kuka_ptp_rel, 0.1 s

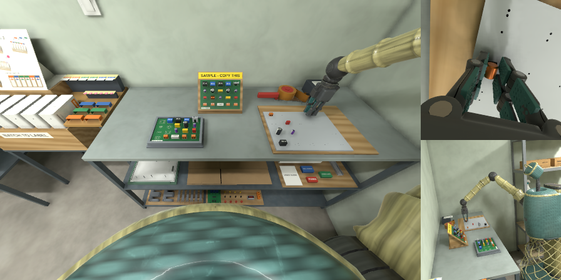R joints 144 41 -2 90 -40 -53 93, 727 -602 49, -1 0 -100, -100 8 1, 19. Torso joints 510. Base. Camera 128 -7 554, 65 -5 -76, -7 -100 0

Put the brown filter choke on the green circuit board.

PTP_REL {A1 0.82, A2 -0.12, A3 -0.04, A4 0.10, A5 0.07, A6 -0.72, A7 0.05}
GRIP(0.0)
